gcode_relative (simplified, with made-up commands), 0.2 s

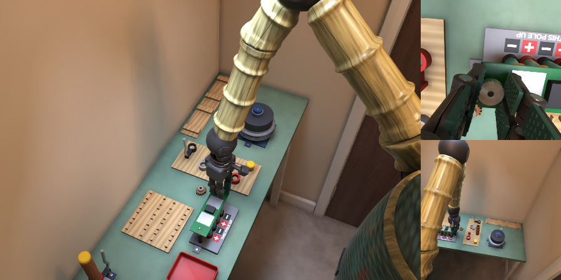R 585 -193 113, 0 1 -100, 17 98 1, 24. Base. Camera 280 463 1195, 30 -58 -76, -89 -45 0

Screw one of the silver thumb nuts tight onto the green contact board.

G91 G1 X0.0 Y0.0 Z0.0 A-0.4 B-0.1 C-23.1 S15.9
